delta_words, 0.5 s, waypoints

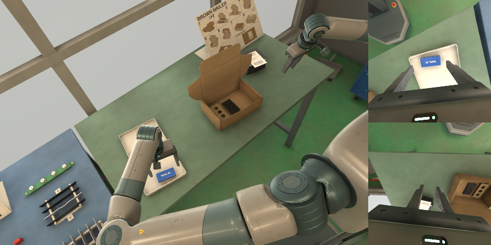R 379 838 865, -13 97 22, -86 0 -52, 40. L -207 941 440, 0 100 0, -93 0 -36, 110. Base. Camera 1869, -10 81 58, 99 13 0

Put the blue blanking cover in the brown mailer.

R right 0 L left 2 down 60 near 1 cw 1 B500500500
